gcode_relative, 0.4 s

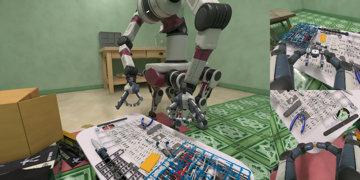R 511 201 329, 20 54 -82, 93 -37 -1, 6, tips 0 -13 129, 23 91 139, 0 11 131, -23 90 140. L 424 492 360, 73 55 -41, 58 -81 -7, 46, tips 0 33 145, 23 -85 143, 0 -31 147, -23 -81 144. Camera 787 868 608, -39 -89 -24, -91 41 -3

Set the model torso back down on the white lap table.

T1 G91 G1 X-8.7 Y-8.8 Z-37.2 A-0.8 B0.0 C-3.8 S0.0
T1 M100 (index) 0.0 0.3 -0.5
T2 G91 G1 X-22.5 Y49.8 Z-41.7 A-2.9 B-1.2 C7.8 S31.8
